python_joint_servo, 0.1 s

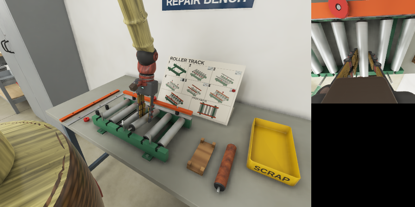R joints -21 32 40 84 1 32 6, 517 191 76, -13 -4 -99, 24 -97 0, 34. Torso joints 380. Camera 174 -271 498, 56 64 -52, 74 -67 -3
arm.servo_j([-0.365, 0.557, 0.694, 1.459, 0.026, 0.563, 0.100])
arm.gripper.move(0.034)
torso.move(0.380)

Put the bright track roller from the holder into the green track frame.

arm.servo_j([-0.364, 0.554, 0.703, 1.461, 0.025, 0.527, 0.100])
arm.gripper.move(0.026)
